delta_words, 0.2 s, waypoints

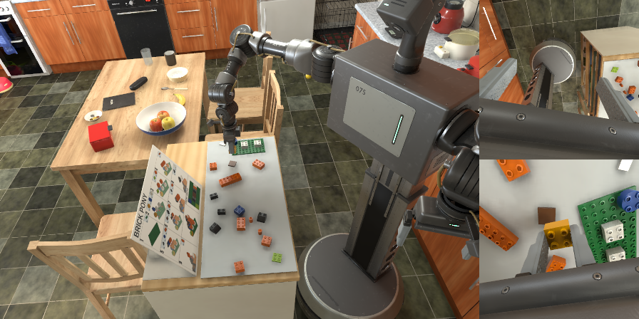R -113 988 1097, 1 100 0, 6 0 100, 30. L 343 617 354, 0 100 0, -95 0 30, 110. Base. Camera 1078, -6 69 72, 100 8 0

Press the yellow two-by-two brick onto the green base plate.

R right 7 down 19 away 43 ccw 5 close 29 L right 0
